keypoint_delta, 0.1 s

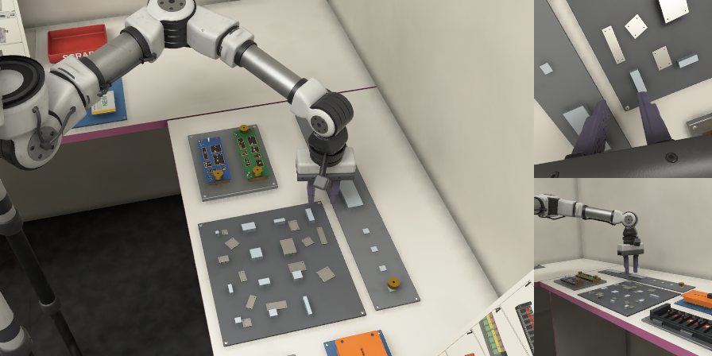R 109 963 856, -1 100 0, -100 -1 -4, 34. Base. Camera 1018, 0 73 69, 100 0 0

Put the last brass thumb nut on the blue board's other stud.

R531500455500499512504500487
